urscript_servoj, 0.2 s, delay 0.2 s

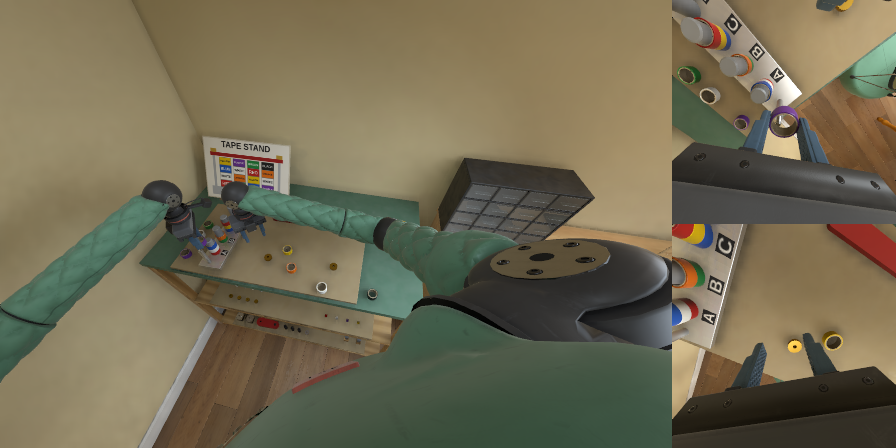R joints 41 22 -53 99 45 -105 55, 731 -28 934, 1 0 -100, 0 -100 0, 52. L joints 53 37 -63 101 62 -97 -39, 760 147 985, -1 -1 -100, -100 7 1, 37. Torso joints 863. Base. Camera 134 -36 1618, 56 -32 -77, -50 -87 1
servoj([0.7080, 0.3809, -0.9287, 1.7333, 0.7832, -1.8401, 0.9649]) # right
rq_move(134) # right
servoj([0.9217, 0.6392, -1.1005, 1.7672, 1.0787, -1.6992, -0.6720]) # left
rq_move(169) # left
set_torso([0.863])
set_base([0.000, 0.000, 0.0000])

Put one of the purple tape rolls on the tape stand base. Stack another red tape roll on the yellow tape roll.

servoj([0.6344, 0.5349, -0.9822, 1.9440, 0.8280, -1.8110, 1.0680]) # right
servoj([0.9841, 0.5778, -1.1515, 1.6636, 1.0906, -1.6689, -0.9801]) # left
rq_move(186) # left
set_base([0.000, 0.000, -0.0001])
